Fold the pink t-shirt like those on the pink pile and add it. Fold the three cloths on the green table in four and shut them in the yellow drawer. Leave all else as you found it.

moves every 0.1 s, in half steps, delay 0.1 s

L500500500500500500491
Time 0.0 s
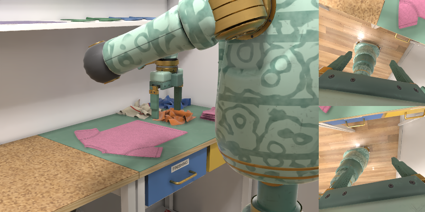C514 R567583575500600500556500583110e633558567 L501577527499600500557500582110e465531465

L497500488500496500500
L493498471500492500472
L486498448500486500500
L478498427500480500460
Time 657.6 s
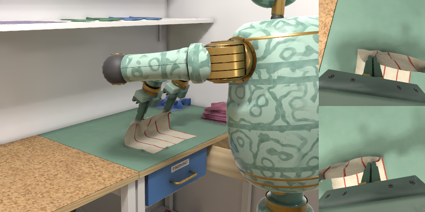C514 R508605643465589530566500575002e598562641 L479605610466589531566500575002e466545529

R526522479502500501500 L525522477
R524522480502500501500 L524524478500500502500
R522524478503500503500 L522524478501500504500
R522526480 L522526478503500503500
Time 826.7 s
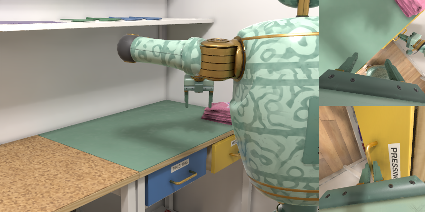C514 R589658655445568548448427544010e642605562 L536594617504595530599500489078e474532560

R485502514
R485502514
R484502512
R484502512
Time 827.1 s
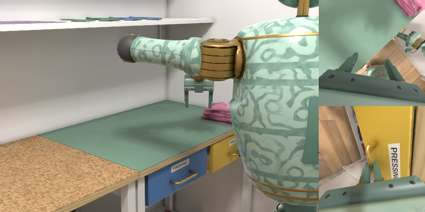C514 R587658657445568548448427544010e641603564 L536594617504595530599500489078e474532560

R484502512
R485502514
R485502514
R484502512
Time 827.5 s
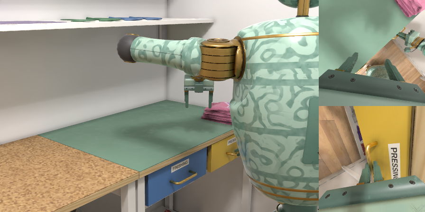C514 R585658658445568548448427544010e640602566 L536594617504595530599500489078e474532560

R484502512
R484502512
R484502512
R481502517
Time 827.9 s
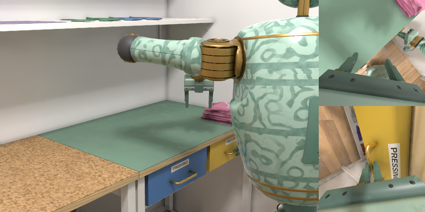C514 R584658659445569548448427544010e639601568 L536594616504595531599500489078e474532560

R499502502500500500500
R499502502500500502500
hold
hold
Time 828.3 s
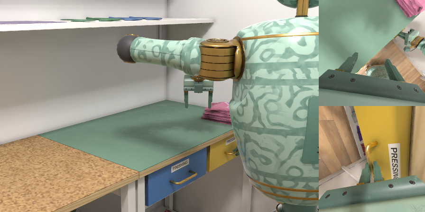C514 R584658659445569548448427544010e639601567 L535594617504595530599500489078e474532560

hold
hold
R500500500500500500500
hold
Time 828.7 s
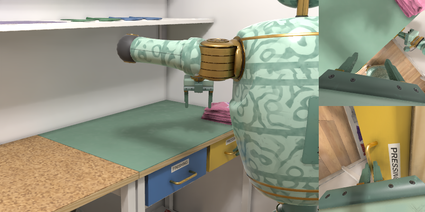C514 R584658659445569548448427544010e639602567 L536594617504595530599500489078e474532560

hold
hold
R500500500500500500524
hold
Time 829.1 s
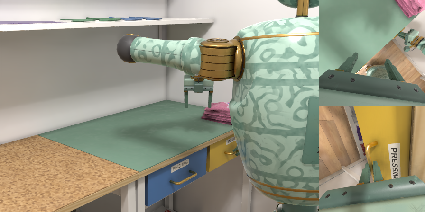C514 R584658659445569548448427544010e639602567 L536594617504595530599500489078e474532560

hold
hold
hold
hold
R505492495
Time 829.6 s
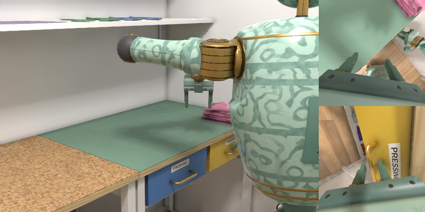C514 R584658659445569548448427544034e639602567 L536594617504595530599500489078e474532560

R512482489500502502505
R521472483
R527466477500500500505
R532464472498500499500
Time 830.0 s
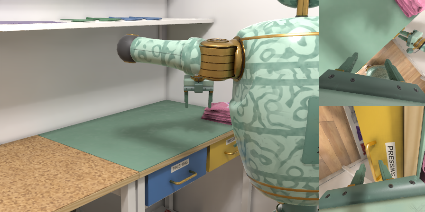C514 R587653656445568549449427545044e641604563 L536594617504595530599500489078e474532560

R534466469498500499507
R532466470498500499500
R532466470495500497507
R533468467495500497500
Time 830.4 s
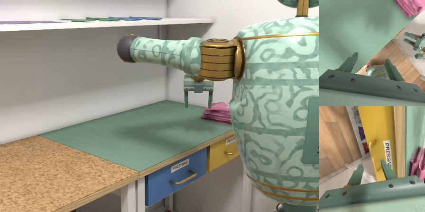C514 R595646650446570547448428546058e646608555 L536594617504595530599500489078e474532560

R531470468497500497506e510510473
R531470468497500497500e508508473
R533470465495500497507
R533472465495500497500
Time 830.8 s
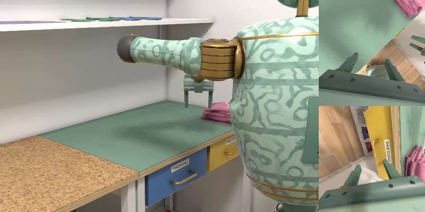C514 R602638642448573545446431548071e650611548 L536594617504595530599500489078e474532560

R533472465497500497506
R532474463497498497500
R531476466495498497503
R526480471495500497500e508504484
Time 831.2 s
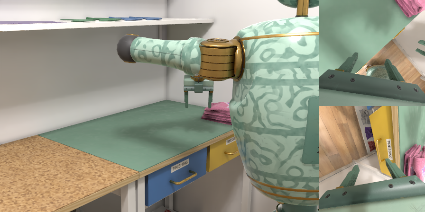C514 R610632634450575543444434550080e655612543 L536594617504595530599500489078e474532560

R518486479
R510492489
hold
R500500498
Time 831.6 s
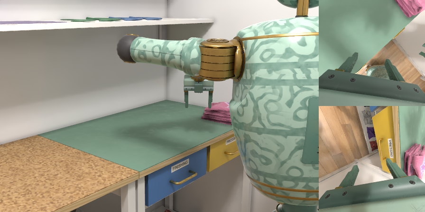C514 R612630631451576543443435551080e655612541 L536594617504595530599500489078e474532560

hold
hold
hold
hold
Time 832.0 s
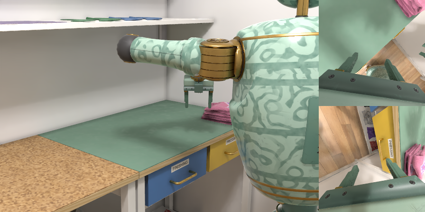C514 R612631631451576542443435551080e655612541 L536594617504595530599500489078e474532560

hold
hold
hold
hold
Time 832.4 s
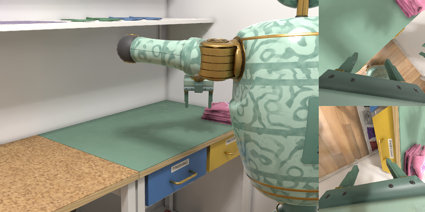C514 R612631631451576542443435551080e655612541 L536594617504595530599500489078e474532560

done
